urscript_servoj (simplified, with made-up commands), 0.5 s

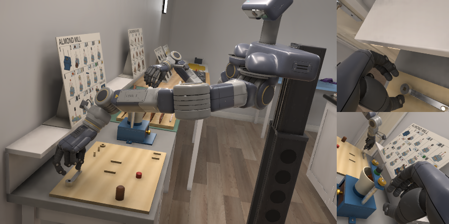R joints 58 48 -28 84 98 -102 -58, 471 -282 217, 22 48 -85, 31 79 53, 20, tips 15 30 124, 21 64 125, 4 64 125, -12 65 122, -28 67 109. L joints 47 88 -105 73 54 -70 88, 608 377 70, -1 0 -100, -64 -77 0, 35, tips 15 -22 124, 24 -71 125, 6 -72 125, -10 -40 66, -21 -39 59. Torso joints 589. Base. Camera 272 1210 549, 7 -95 -29, -99 -11 13
right: servoj([1.0106, 0.8339, -0.4846, 1.4695, 1.7084, -1.7876, -1.0138])
right: rq_move(203)
right: set_thumb([0.015, 0.030, 0.124])
right: set_index([0.021, 0.064, 0.125])
right: set_middle([0.004, 0.064, 0.125])
right: set_ring([-0.012, 0.065, 0.122])
right: set_little([-0.028, 0.067, 0.109])
left: servoj([0.8250, 1.5398, -1.8247, 1.2767, 0.9475, -1.2238, 1.5281])
left: rq_move(163)
left: set_thumb([0.015, -0.022, 0.124])
left: set_index([0.024, -0.071, 0.125])
left: set_middle([0.006, -0.072, 0.125])
left: set_ring([-0.010, -0.040, 0.066])
left: set_little([-0.021, -0.039, 0.059])
set_torso([0.589])
set_base([0.000, 0.000, 0.0000])

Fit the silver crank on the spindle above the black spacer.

right: set_thumb([0.015, 0.029, 0.124])
right: set_middle([0.004, 0.065, 0.125])
left: servoj([0.8232, 1.5359, -1.8224, 1.2629, 0.9467, -1.2261, 1.5273])
left: rq_move(164)
left: set_thumb([0.015, -0.023, 0.124])
left: set_little([-0.021, -0.039, 0.060])
